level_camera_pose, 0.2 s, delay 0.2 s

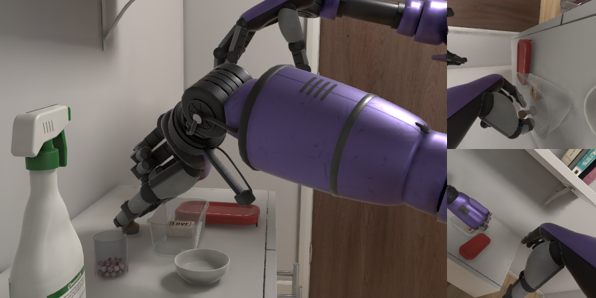R 98 33 1112, 0 100 0, -99 0 11, 168, tips 26 -18 216, 37 182 218, 7 183 219, -22 184 213, -49 181 180. L -171 263 853, -75 63 18, -28 -6 -96, 20, tips 36 -47 218, 37 -117 219, 9 -70 112, -16 -58 117, -35 -59 108. Camera 312, 0 17 99, 100 -1 0
R525508528500600500401500511168t500500500i500500500m500500500r500500500l500500500 L457566463425563518472494404020t500500500i500500500m500500500r500500500l500500500

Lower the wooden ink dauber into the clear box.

L456567463424563518472493404020r500501501l501499498
